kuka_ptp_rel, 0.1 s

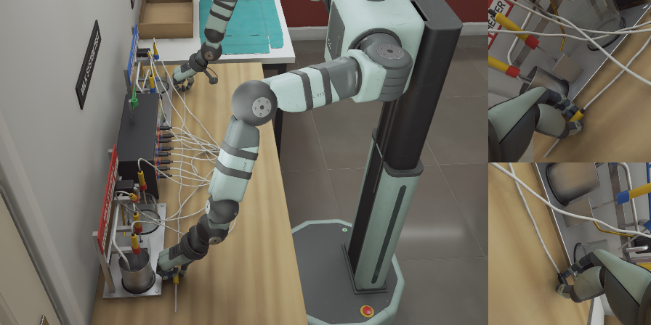R joints 99 15 -9 86 -5 30 -27, 540 -384 13, 5 -34 -94, 99 11 1, 7, tips 12 25 105, 13 53 106, 5 36 62, -8 34 56. L joints 94 15 -25 76 -31 19 -10, 545 393 13, -1 1 -100, -100 1 1, 13, tips 13 -26 104, 20 -52 106, 5 -52 106, -9 -33 55. Torso joints 834. Base. Camera 437 1113 1039, -6 -73 -68, -100 7 1

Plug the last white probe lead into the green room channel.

R: PTP_REL {A1 0.16, A2 -0.03, A3 -0.01, A4 0.23, A5 0.03, A6 0.09, A7 0.00}
R: GRIP(0.6)
R: SET_thumb({thumb_x 0.1, thumb_y 1.5, thumb_z 0.1})
R: SET_index({index_x 0.5, index_y -1.8, index_z 0.0})
L: PTP_REL {A1 0.03, A2 0.01, A3 -0.02, A4 0.06, A5 -0.04, A6 0.04, A7 -0.04}
L: GRIP(0.0)
L: SET_index({index_x 0.1, index_y 1.8, index_z -0.3})
L: SET_middle({middle_x -0.2, middle_y 1.8, middle_z 0.0})
